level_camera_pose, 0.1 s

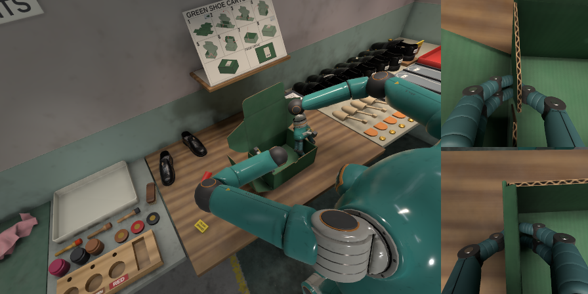R 303 791 706, 22 91 -36, -84 -1 -54, 10, tips 0 -12 145, 12 15 144, -12 15 143. L 65 792 634, -25 86 45, 85 -3 52, 0, tips 0 7 145, 12 -8 146, -12 -7 146. Base. Camera 824, -10 70 71, 99 14 0
R576698426522591464416499446010t500500500i500500500m500500500 L516698408475586545585497552000t500500500i500500500m500500500 B500500500

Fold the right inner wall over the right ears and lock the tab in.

R576702426524589461415499447020t500491500i500507501m500508501 L516700408476586545585497552000t500478488i500524485m500514495
